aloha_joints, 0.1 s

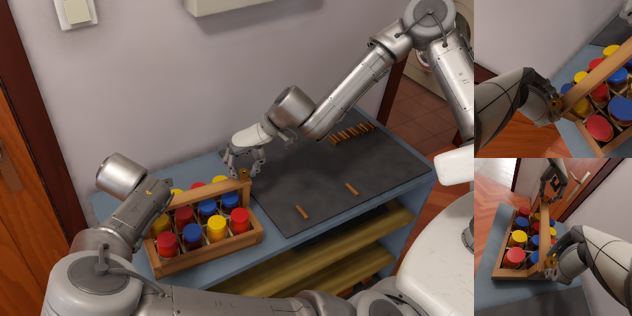R joints 119 47 -119 120 62 -25 71, 591 23 176, 0 0 -100, 67 74 -1, 23, tips 15 29 134, 26 69 136, 6 69 135, -11 46 60. L joints 108 78 -115 115 80 -32 40, 670 291 175, 0 0 -100, -90 43 0, 24, tips 15 -30 134, 26 -71 136, 7 -70 135, -11 -46 60. Torso joints 634. Base. Camera 18 555 944, 55 -49 -68, -65 -76 2
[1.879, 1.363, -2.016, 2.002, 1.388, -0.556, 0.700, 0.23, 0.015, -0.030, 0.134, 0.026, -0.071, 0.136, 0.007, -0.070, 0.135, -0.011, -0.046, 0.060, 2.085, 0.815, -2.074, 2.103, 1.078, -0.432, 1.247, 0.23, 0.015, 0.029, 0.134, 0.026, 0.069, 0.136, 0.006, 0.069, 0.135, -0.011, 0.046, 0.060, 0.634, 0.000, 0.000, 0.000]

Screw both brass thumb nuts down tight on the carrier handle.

[1.855, 1.361, -1.943, 1.934, 1.718, -0.549, 0.229, 0.09, 0.016, -0.042, 0.132, 0.024, -0.061, 0.133, 0.007, -0.064, 0.133, -0.012, -0.046, 0.060, 2.047, 0.813, -2.009, 2.139, 0.979, -0.631, 1.506, 0.08, 0.016, 0.043, 0.130, 0.025, 0.062, 0.134, 0.006, 0.065, 0.134, -0.011, 0.046, 0.060, 0.633, 0.000, 0.000, 0.000]
